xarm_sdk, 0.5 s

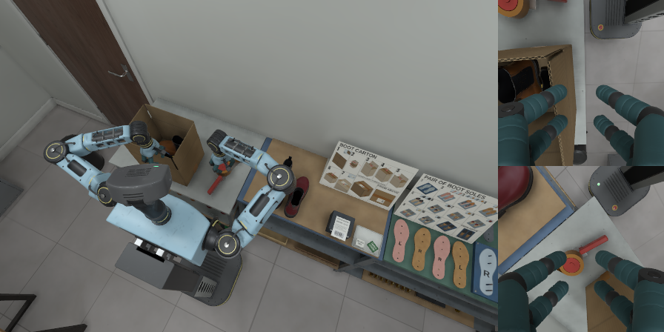R 402 -33 393, 0 0 -100, -77 63 0, 28, tips 18 -22 131, 19 22 131, -19 22 131, -19 -22 131. L 316 278 393, 0 0 -100, -100 5 0, 29, tips 18 23 131, 19 -22 131, -19 -23 131, -19 22 131. Base. Camera -54 -362 1482, 41 18 -89, 39 -92 0
right.set_servo_cartesian([401.8, -33.0, 392.9, -179.9, -0.1, -129.4])
right.set_gripper_position(217)
right.move_thumb(18.3, -22.2, 131.4)
right.move_index(18.6, 22.5, 131.0)
right.move_middle(-18.6, 22.3, 131.0)
right.move_ring(-18.6, -21.9, 130.9)
left.set_servo_cartesian([316.3, 277.5, 393.0, 179.9, 0.1, -93.1])
left.set_gripper_position(218)
left.move_thumb(18.5, 22.8, 131.0)
left.move_index(18.6, -22.1, 130.9)
left.move_middle(-18.6, -22.5, 130.7)
left.move_ring(-18.6, 22.2, 130.7)
base.move(0.0, 0.0, 0.0)

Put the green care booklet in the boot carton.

right.set_servo_cartesian([401.6, -33.4, 392.9, -179.8, -0.1, -129.4])
right.set_gripper_position(221)
right.move_thumb(18.3, -22.4, 131.4)
right.move_index(18.6, 22.5, 131.1)
right.move_middle(-18.6, 22.8, 131.0)
right.move_ring(-18.6, -22.3, 131.0)
left.set_servo_cartesian([316.2, 277.2, 393.1, 180.0, 0.0, -93.1])
left.move_thumb(18.5, 22.4, 131.0)
left.move_index(18.6, -22.2, 131.0)
left.move_middle(-18.6, -22.9, 130.8)
left.move_ring(-18.6, 22.5, 130.8)
base.move(-2.9, -125.7, -0.1)
